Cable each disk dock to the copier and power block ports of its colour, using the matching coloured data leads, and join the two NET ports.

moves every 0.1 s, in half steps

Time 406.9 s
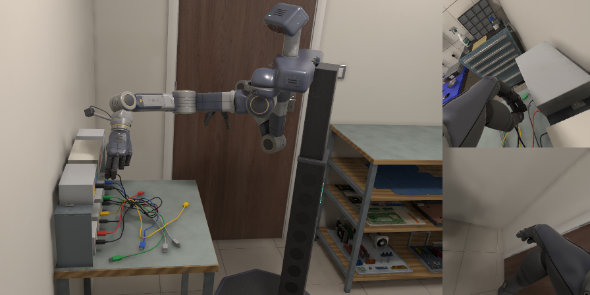C522 R506683780500600500404500529096t515488623i521606624m504606625r487607622l472604602e574687742 L424662570488599494477503597006t514464624i523443625m506443625r489457556l478458551e473623661

hold
hold
L502498501
L502498501
L500498500
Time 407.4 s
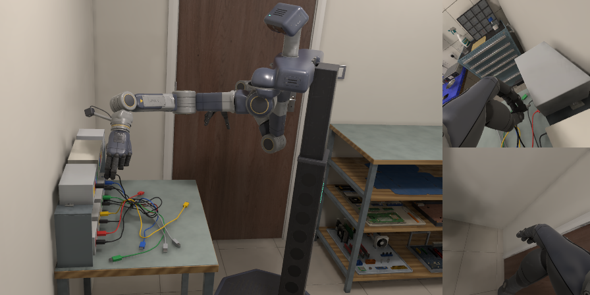C522 R506683780500600500404500529096t515488623i521606624m504606625r487607622l472604602e574687742 L424662570487599494478503597006t514464624i523443625m506443625r489457556l478458551e473623661

L492498499500498500500
L486496497500496500500
L490496498
L494496500
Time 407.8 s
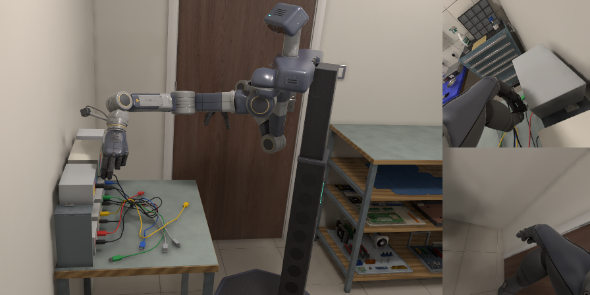C522 R506683780500600500404500529096t515488623i521606624m504606625r487607622l472604602e574687742 L421662570488599494476503597006t514464624i523443625m506443625r489457556l478458551e473623658

L496498499
L496498499
L496498500
L494498500
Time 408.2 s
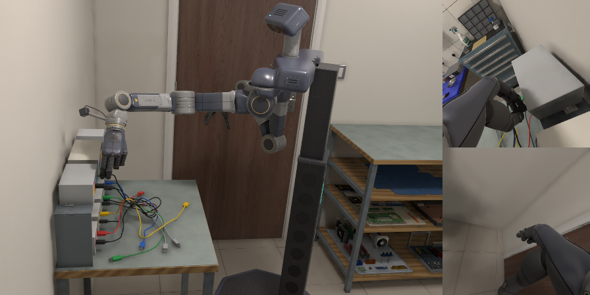C522 R507683780500600500404500529096t515488623i521606624m504606625r487607622l472604602e574687742 L420661570488599494476503597006t514464624i523443625m506443625r489457556l478458551e472623657

L493500502
L493500502
hold
hold
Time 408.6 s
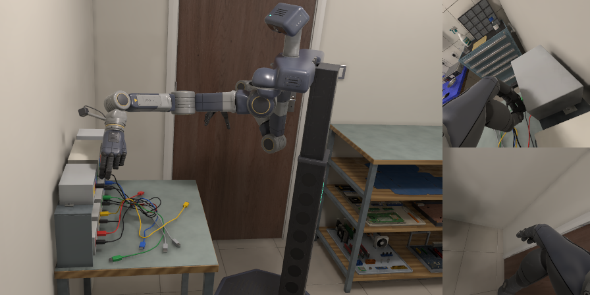C522 R507683780500600500404500529096t515488623i521606624m504606625r487607622l472604602e574687742 L420661570488599494475503597006t513464624i523443625m506443625r489457556l478458551e472623657

L495502502498502510500t505470486i498515494m499515492
L492504504496502516500t506463481i497519492m499518490
L490500505499500504500t507462480m500519489
L489496502504500489500i496519491
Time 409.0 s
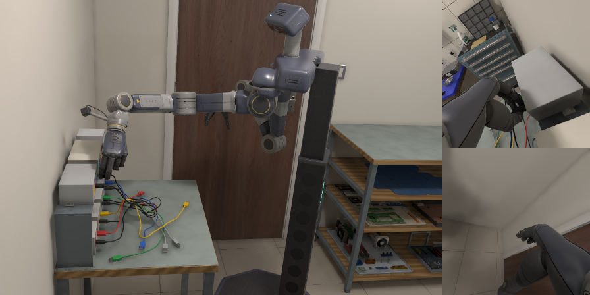C522 R507683780500600500404500529096t515488623i521606624m504606625r487607622l472604602e574687742 L420661570485599493475503597005t513464624i525443626m505443625r489457556l478458551e473624658

L487496501506502479500
L488494504506502479500
L491496507503502492500
L493498508500504506500t509461479i491516492
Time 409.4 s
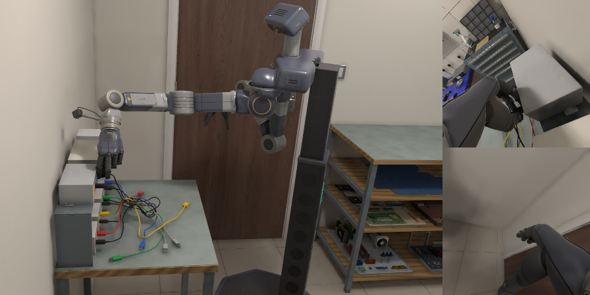C522 R506683779500600500404500529096t515488623i521606624m504606625r487607622l472604602e574687742 L419661569495600496475503597005t512464624i529445625m504443625r489457556l478458551e471622652

L492502510498504512500e503498520
L488504510497502514500t510461479i491518492
L485504507
L480504508t511462480i493520491
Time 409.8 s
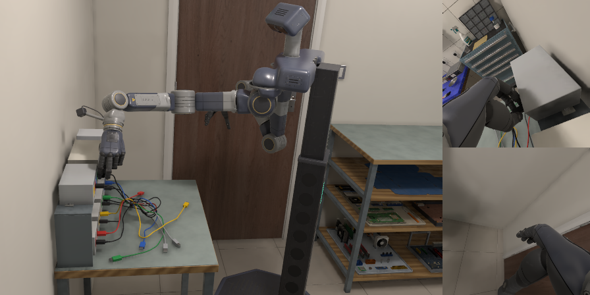C522 R507683780500600500404500529096t515488623i521606624m504606625r487607622l472604602e574686742 L419661569489599494474503597005t512463624i526443626m504443625r489457556l478458551e472622655

L478504507499504502500
L478506507t509462480m501519490
L476502506i492518492
L476498506
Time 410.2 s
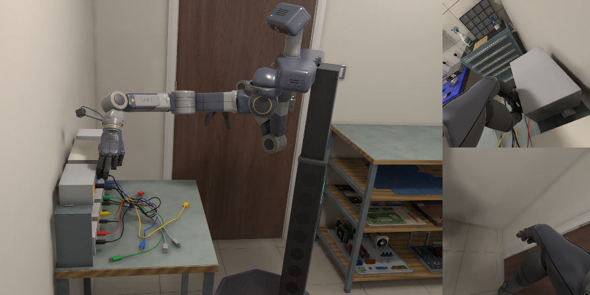C522 R507683780500600500404500529096t515488623i521606624m504606625r487607622l472604602e574686742 L418661569489599494474503597005t509463623i525444625m507442626r489457556l478458551e472622654

L476498508
L479500509i496520491
hold
hold
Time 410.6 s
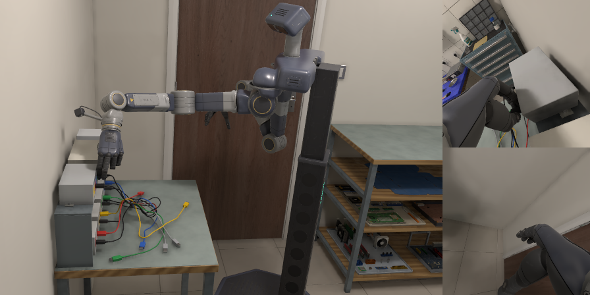C522 R507683780500600500404500529096t515488623i521606624m504606625r487607622l472604602e574686742 L418661569489599494474503597004t507462623i523443626m508442626r489457556l478458551e472622654

L492500505t506480493i499511496m498510495
L500498500t499500500i499500500m500501500
L500498500t500501500i499498500m500499500
Lt500502500i499497500m501497500
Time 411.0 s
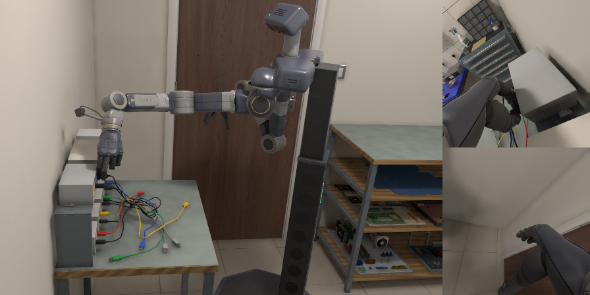C522 R506683780500600500404500529096t515488623i521606624m504606625r487607622l472604602e574686742 L417661569488599494476503597009t506465624i522441626m508440626r489457556l478458551e472622655

L505486504t501502499i500497499m500496499
L514474503t503507500i500493500m500493500r500501502l500501501
L530472507503502499500t506507501i501492500m499494500r501503503l501503503
L545474510503502497500t506505501i501495500m499497500r500502506l501502505
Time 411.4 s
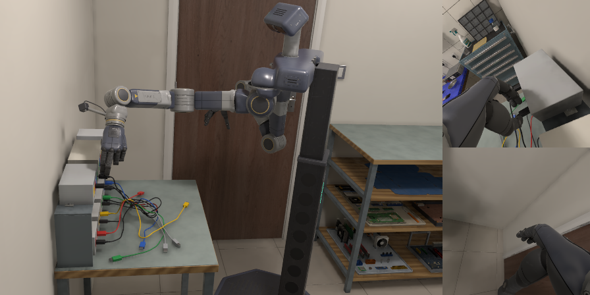C522 R506683780500600500404500529096t515488623i521606624m504606625r487607622l472604602e574686742 L422657570488599495477502597023t511471624i522434626m508434626r490459558l478461553e472621657

L562482512502502494500t505502501r500501504e510494538
L572490514502504494500i501501500r500500503e511496540
L570496513505504493500t502500500m499500500r500500502l500499503e511500534
L560498509505504493500r500500502e509498527
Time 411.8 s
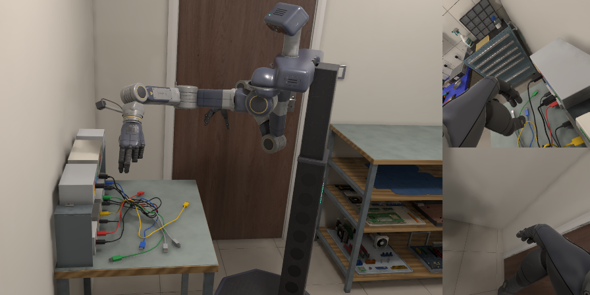C522 R506683780500600500404500529096t515488623i521606624m504606625r487607622l472604602e575686742 L434655572492600497479501598023t514472624i523434626m507434626r490460562l478461556e474620665

L548500507503504492500r500500502l500500502e508498520
L534498506503504492500r500500502l500500501e504494512
L518498502502502494500r500500502e501500503
Lr500500502l501500501e500502500
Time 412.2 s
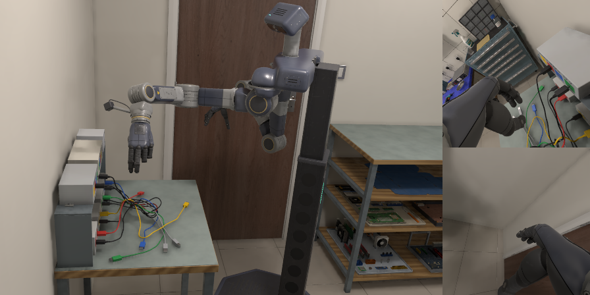C522 R507683780500600500404500529096t515488623i521606624m504606625r487607622l472604602e575686742 L442655574497600500482500598023t515472624i524434626m506434626r490460565l478460558e475619668

hold
hold
L484498496499494502500
L462498493501490503500
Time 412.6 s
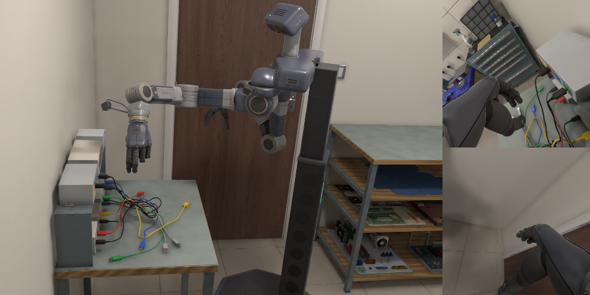C522 R507683780500600500404500529096t515488623i521606624m504606625r487607622l472604602e574687742 L439655573496600499479500598023t515472624i524434626m506434626r490460566l479460559e475619667

L442500489501488503500
L428502486499488502500
L432514488499488502500
L448526491499490502500e489498453
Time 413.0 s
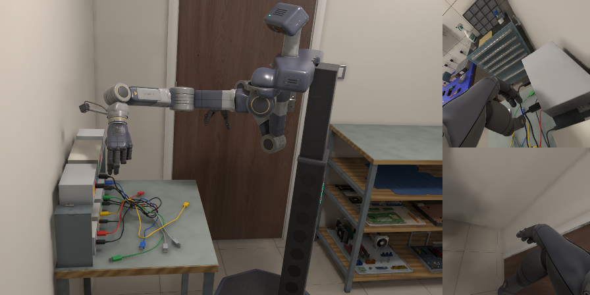C522 R506683780500600500404500529096t515488623i521606624m504606625r487607622l472604602e574687742 L424657570496600499470500595023t515472624i524434626m506434626r490460566l479460559e472619656

L470528495
L487524500
L497514501501500503500
hold
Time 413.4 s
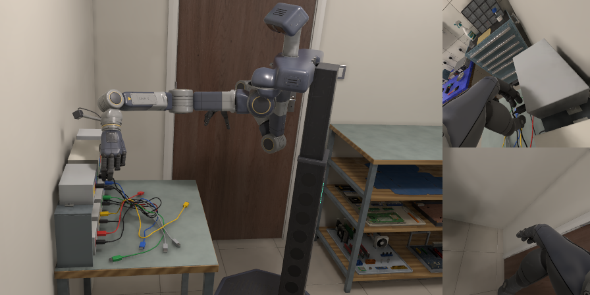C522 R506683780500600500404500529096t515488623i521606624m504606625r487607622l472604602e574686742 L421662570495600499469500595023t515472624i524434626m506434626r490460566l479460559e471620652

hold
L504498501
hold
Lt500496500i500506500m500506500
hold
Lt500496500i500506499m500506499
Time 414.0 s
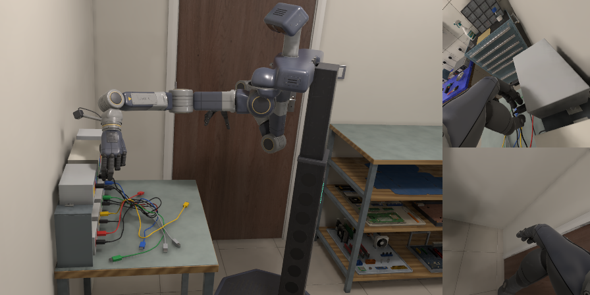C522 R506683780500600500404500529096t515488623i521606624m504606625r487607622l472604602e574686742 L421662570495600499469499595016t515469624i524438626m506438626r490460566l479460559e471620652

Lt500496500i500506499m500506499
Lt500496500i500505500m500506500
Lt500496500i500502500
Lt500501500i500498500m500505500
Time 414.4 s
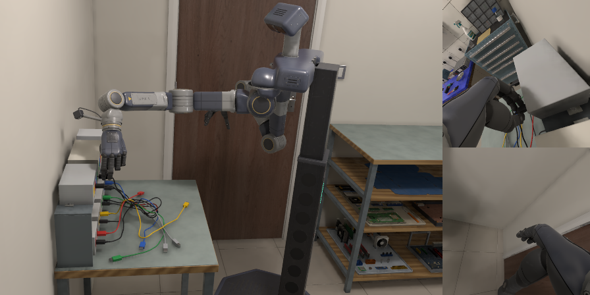C522 R506683780500600500404500529096t515488623i521606624m504606625r487607622l472604602e574686742 L421662570495600499469499595008t515466625i524443626m506444626r490460566l479460559e471620652

Lt500496499i499502499m500501499
Lt501492498i499505499m500502498r500500498l500500498
Lm500502498r500500497
Lt501492498m500504498l501500497
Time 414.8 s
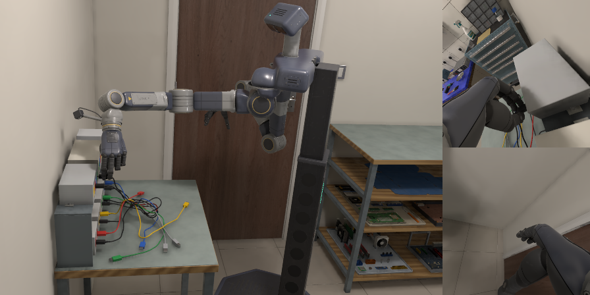C522 R506683780500600500404500529096t515488623i521606624m504606625r487607622l472604602e574686742 L421662570495600499469499595007t515465624i524443626m506444625r490460564l479460558e471620652

Li499505498r500500497
Lr500500497l501500498
Lt501492497l500500498
Lr500500497l500500498
Lt501491497l500500498
Lm499504498r500499497l500499498
L500498500t501484495i498509497m499508496
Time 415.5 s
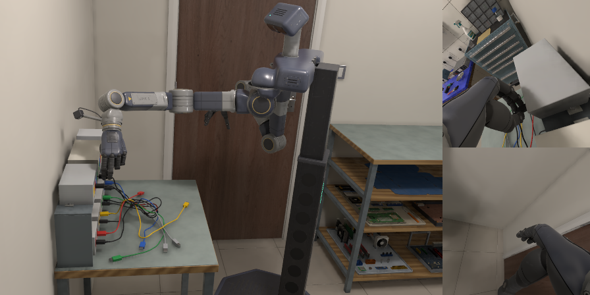C522 R506683780500600500404500529096t515488623i521606624m504606625r487607622l472604602e574686742 L421662570495600499469499595006t515465624i524443625m506444625r490460559l479460553e471620652

L496496499t503475490i497513495m499512494l500499499
L494496498t504471487i497516494m499514493r500499499l500499499
L490496498t505469485i497517493m499515492l500499499
L485498501t505469485r499499499l500499499
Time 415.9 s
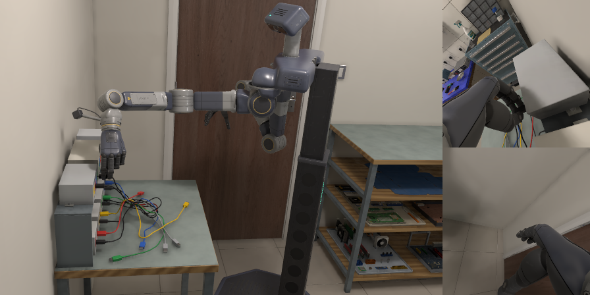C522 R507683780500600500404500529096t515488623i521606624m504606625r487607622l472604602e574686742 L421662570495600499468499595004t513464624i523444625m503445625r490459557l478459552e471620650

L482500502t506469485r499499499
L482500502i498517492l500500499
L480500501
L478500501
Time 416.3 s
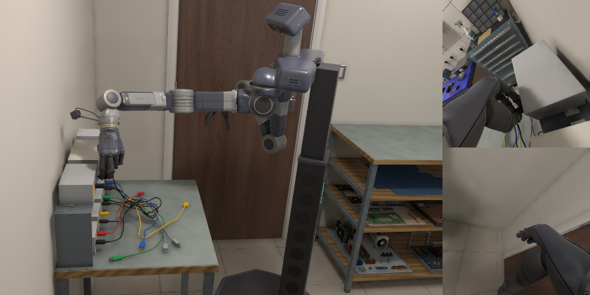C522 R507683780500600500404500529096t515488623i521606624m504606625r487607622l472604602e574686742 L420662570496600499467500595003t510463623i524443625m500445625r490458556l478458551e471620648

L476502502
L475500504
L476498502
L476496502
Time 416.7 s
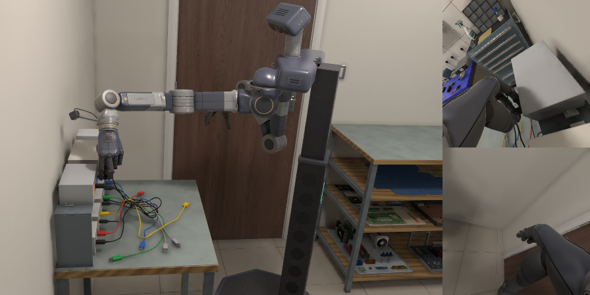C522 R507683780499600500404500529096t515488623i521606624m504606625r487607622l472604602e574686742 L419662569496600499467500594003t508462623i524444625m500444625r490458556l478458551e470620647

L475498504
hold
L476498506499504504500
hold
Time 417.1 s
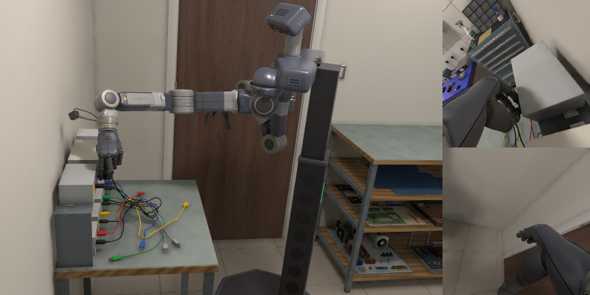C522 R507683780499600500404500529096t515488623i521606624m504606625r487607622l472604602e574686742 L419662569496600499467500594003t507461622i524443625m500443626r490458556l478458551e470620647

hold
L490498503t510474489i496515494m505516492l500500501
L502498501t509488496i498506497m505508495r500501504
L502498501t507505501i500495500m505497499l501502504
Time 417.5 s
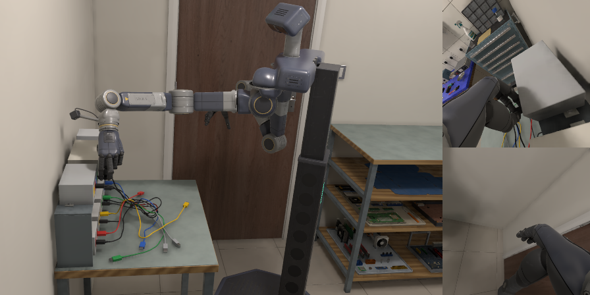C522 R507683780500600500404500529096t515488623i521606624m504606625r487607622l472604602e574686742 L419662569496600499468500595003t508461622i524443626m501443626r490458557l478458551e470620649

L499496502t506511502i500492500m504492500r500502508l501502507
L502482501t505512502i500492500m503491500l501502506
L515470501t503511502m502493500
L542470507500504500500t501503500i500498500m501497500r500500502l500500502e505490538
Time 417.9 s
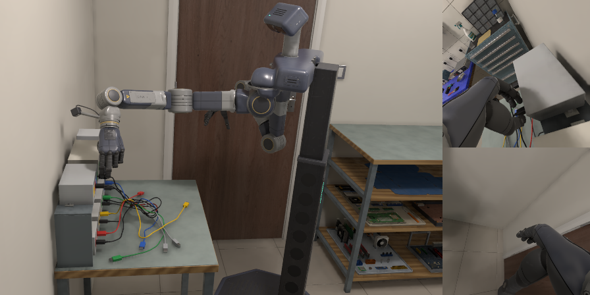C522 R506683780500600500404500529096t515488623i521606624m504606625r487607622l472604602e574686742 L420659569495600499469500595024t515473625i524434625m506433625r490460565l479461558e471619651

L568474512500508500500m500501500e511496557
L582484515501512498500t499498500i500501500m500502500e517504564
L582494515501512498500t499499500e517504557
L566498512499512497500
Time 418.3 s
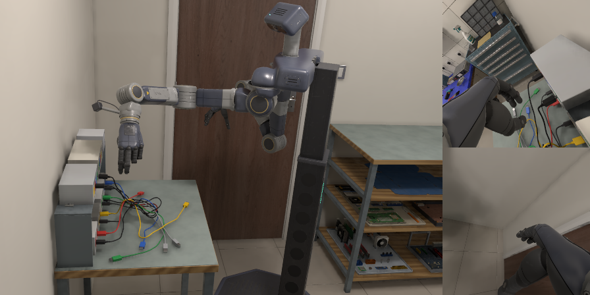C522 R507683780500600500404500529096t515488623i521606624m504606625r487607622l472604602e575686742 L434655572495600499475499597024t516473625i524434626m506434625r490460566l478461559e474619664

L546498508499512497500
L526500505501508498500
L511500500501502498500
hold
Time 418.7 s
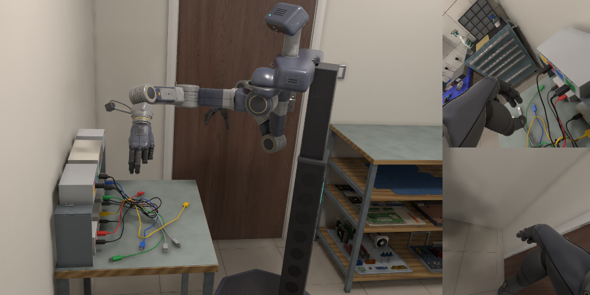C522 R506683780500600500404500529096t515488623i521606624m504606625r487607622l472604602e575686742 L443655573496600500482500598023t515472625i524434625m506434625r490460566l478461559e476619668

hold
L482498498500494500500
L460496494499488502500
L440498489499486502500
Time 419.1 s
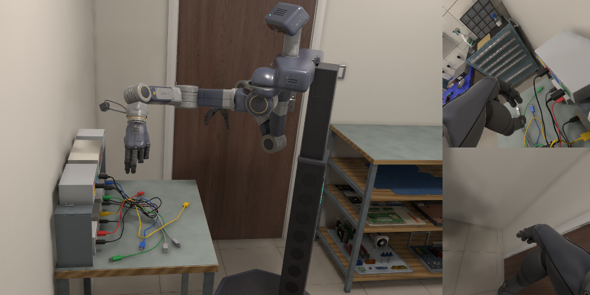C522 R507683780500600500404500529096t515488623i521606624m504606625r487607622l472604602e575686742 L438655573496600499478500598023t515472625i524434625m506434625r490460566l478461559e474620665

L428500488501486503500e483488447
L432510488501488503500e486490446
L446524491499490502500e489502449
L468528495
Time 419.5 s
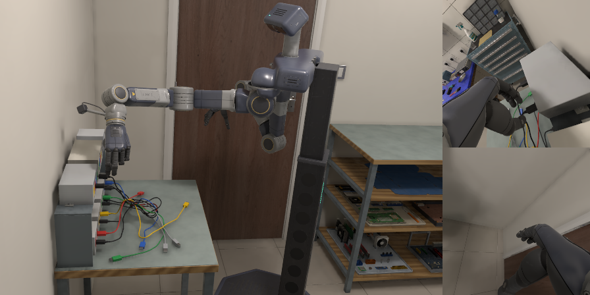C522 R506683780500600500404500529096t515488623i521606624m504606625r487607622l472604602e574686742 L423658570496600499469500595023t515472625i524434625m506434625r490460566l478461559e471619653

L487526500
L497514501
hold
hold
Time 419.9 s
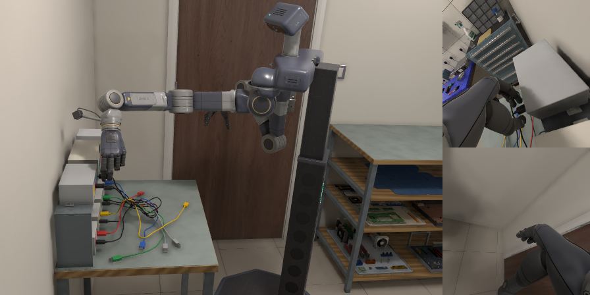C522 R506683780500600500404500529096t515488623i521606624m504606625r487607622l472604602e575686742 L421662570495600499468500595023t515472625i524434625m506434625r490460566l478461559e471620651

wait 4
L504498501
hold
hold
Lt500496500i500505500m500504500
Lt500495500m500505500
Lt500495500i500506500m500505500
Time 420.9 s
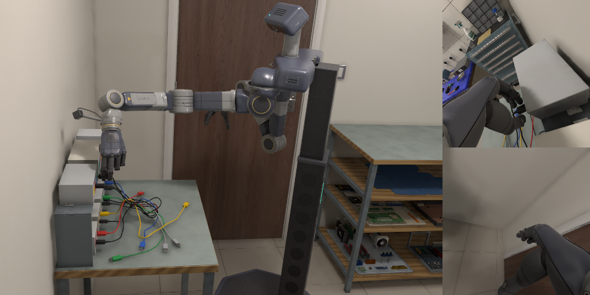C522 R506683780500600500404500529096t515488623i521606624m504606625r487607622l472604602e575686742 L421662570495600499468500595017t515470625i524438626m506437625r490460566l478461559e471620652

Lt500495500i500506500m500505500
Lt500495500i500506500m500505500
Lt500495500m500505500
Lt500500499i500501500m500506500
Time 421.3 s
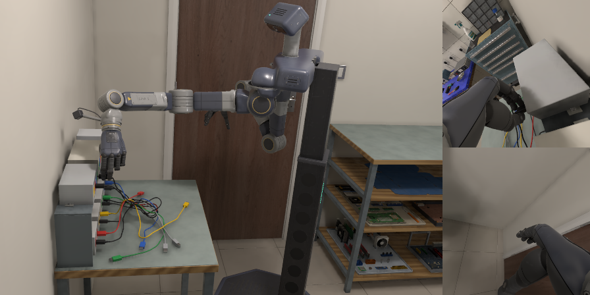C522 R506683780500600500404500529096t515488623i521606624m504606625r487607622l472604602e575686742 L421662570495600499468500595009t515466625i524442626m506442626r490460566l478461559e471620652

Lt500495499i499504499m500502499
Lt501491497i499506498m500503498r500500498l501500498
Lt501489497r500500497
Li499506498l501500497
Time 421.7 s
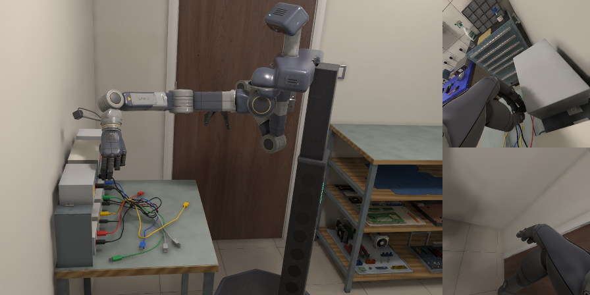C522 R506683780500600500404500529096t515488623i521606624m504606625r487607622l472604602e575686742 L421662570495600499468500595007t515465625i524443626m506443626r490460564l479461558e471620652

Lt500491497r500500497
Lr500500497l501500498
Lm500503498l500500498
Li498507497r500500497l500500498
hold
Lt501490497m499504498r500499497l500499498
Lt502487496i498509497m499505498
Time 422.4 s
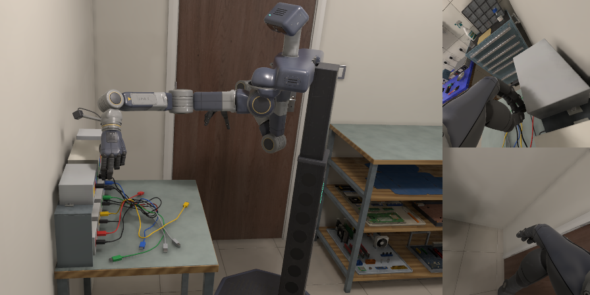C522 R506683780500600500404500529096t515488623i521606624m504606625r487607622l472604602e575686742 L421662570495600499468500595007t515465624i524443626m507443625r490460559l479460554e471620652

L498496499t503478491i497513495m499510495
L496494499t504470487i496517493m499513494r500499499l500499499
L492494499t504469485i496518492m500514492
L487496500t505468484m500514492r500499499l500499499
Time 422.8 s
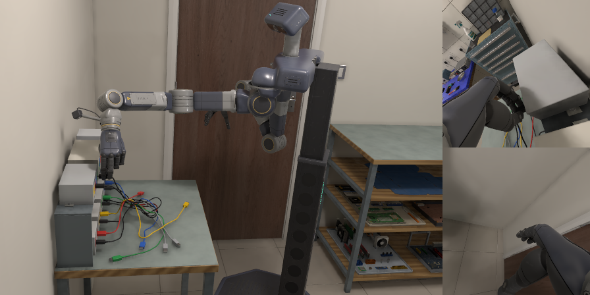C522 R507683780500600500404500529096t515488623i521606624m504606625r487607622l472604602e575686742 L421662570496600499468500595005t513463624i522443626m505444625r490459557l478459552e471620650

L484498503499500502500i498519492r500499499
L479500505
L475500504
L472500507t506469485m498517492r500499499l500500499
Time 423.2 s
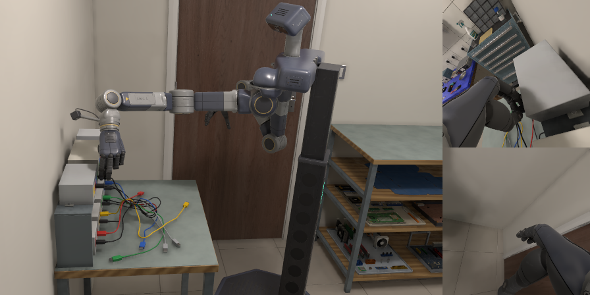C522 R507683780500600500404500529096t515488623i521606624m504606625r487607622l472604602e574686742 L420662569497600499466500594003t512462623i528445625m507442625r490458557l478458552e471620648

L471500509
L469500508
L467500507
L466498506
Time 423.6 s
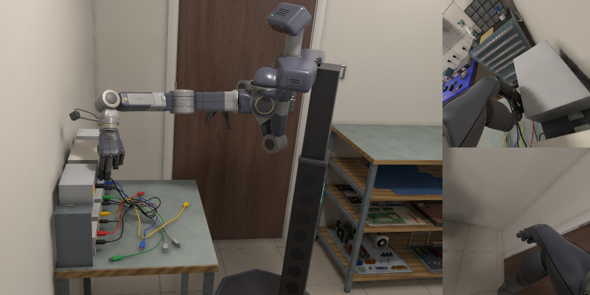C522 R507683780499600500404499529096t515488623i521606624m504606625r487607622l472604602e574686742 L420662568497600499465500594003t512461623i528445625m509441626r490457556l478458551e470620646

L465498508
L466498511
hold
hold
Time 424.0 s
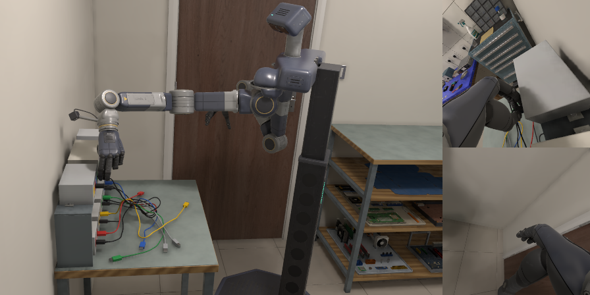C522 R508683780499600500404499529096t515488623i521606624m504606625r487607622l472604602e574686742 L420662568497600499465500594003t511461623i528445625m509440626r490457556l478458551e470620646

L462500516
L461500520
L459498519
L458498516
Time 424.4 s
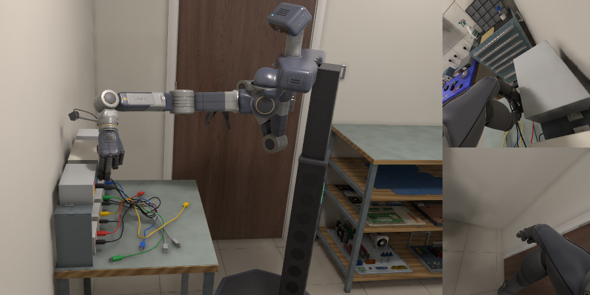C522 R508683779499600500404499529096t515488623i521606624m504606625r487607622l472604602e574686742 L420662568497600499464500593003t511460623i528445625m509439626r490457556l478458551e470620646

hold
L465498515
hold
hold
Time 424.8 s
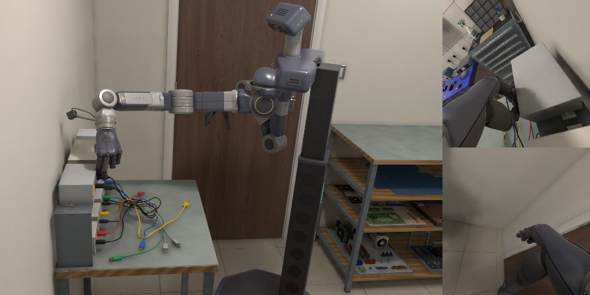C522 R507683780499600500404500529096t515488623i521606624m504606625r487607622l472604602e574686742 L418661569496600498465500594002t507458622i527444626m511439627r490457556l478458551e470619645

hold
hold
L486498508t508481493i495512496m495515494
L499496502t502495499i499503499m498503499
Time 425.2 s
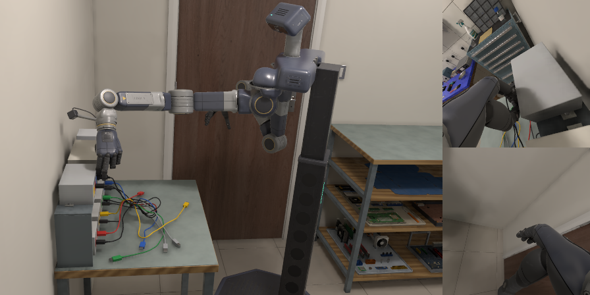C522 R507683780500600500404500529096t515488623i521606624m504606625r487607622l472604602e574686742 L418661569496600499466500594003t507459622i527443626m510438627r490457556l478458551e470619646

L501496503t500501500i500499500m500499500
L501494503t500502499i501498499m502498499
L503486503t501503499i501497499m502497499
L510474502t502505500i500494499m500496499r500500501l500500501e498482510
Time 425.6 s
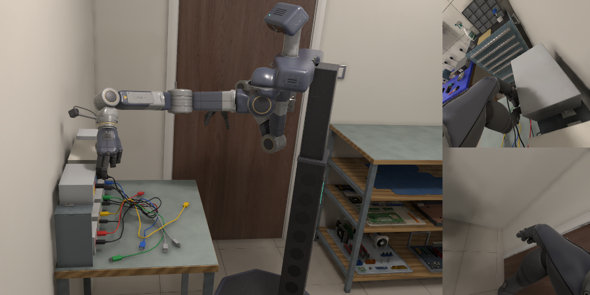C522 R506683780500600500404500529096t515488623i521606624m504606625r487607622l472604602e575686742 L418660569495600499468500595009t506462622i528440625m512435627r490457556l478458551e470620648

L526468505500504500500t506511502i500492499m497495499r500500503l501501504
L544472508500506500500t506509502i497493500m497498499r500501504l500501503
L562482512500508500500t505506502i497497500m497500499r500502507l501502505
L574492514501508498500t503502501m497502500r500501504l500500503
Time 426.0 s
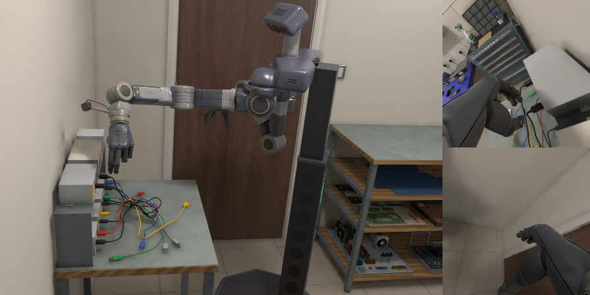C522 R506683780500600500404500529096t515488623i521606624m504606625r487607622l472604602e574686742 L429655571495600499472499596024t513472624i525433625m508433625r490459562l478460555e472618657

L570496513501510498500t502501501i499501500r499499503l500500503
L562498512499510497500i499501500m499501500r500500502l500500502e514502543
L550498510499510497500t501500500r500500502
L536498507501510498500
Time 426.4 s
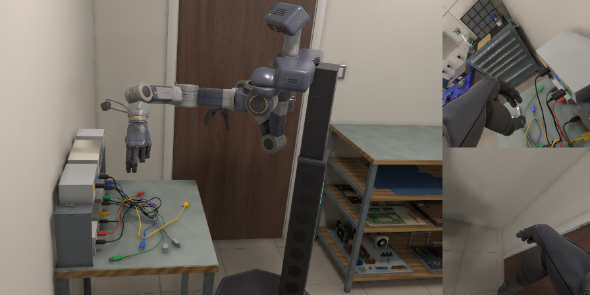C522 R506683780500600500404500529096t515488623i521606624m504606625r487607622l472604602e575686742 L441655573496600499480500598023t514472625i524434625m507434626r490459564l478460558e475619667

L518498502r500501501l501500501
L506498500r500501501
hold
Lr500500501l500501501
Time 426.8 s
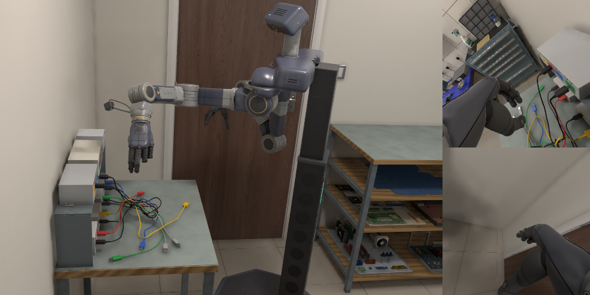C522 R506683780500600500404500529096t515488623i521606624m504606625r487607622l472604602e575686742 L442655573497600500482500598023t515472624i524434625m507434626r490460566l479460559e475619668

hold
Lt500504501i499494502m499504497
Lt500516502i498481503m498516486
Lt500530501i496469501m499523466
Lt500534498i495468497m500517456
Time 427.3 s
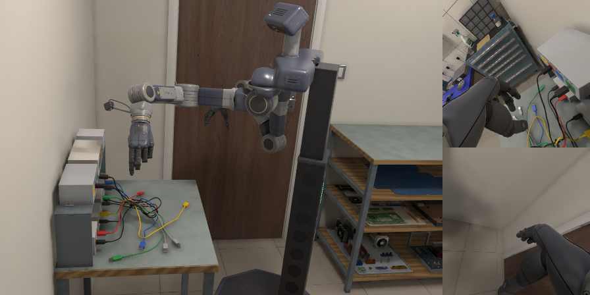C522 R506683780500600500404500529096t515488623i521606624m504606625r487607622l472604602e575686742 L442655573497600500481500598039t514487626i522415628m505450610r490459566l478461559e475619668

Lt501526496i494479495m501507468
hold
Li497497499m501500495
Lm500499496
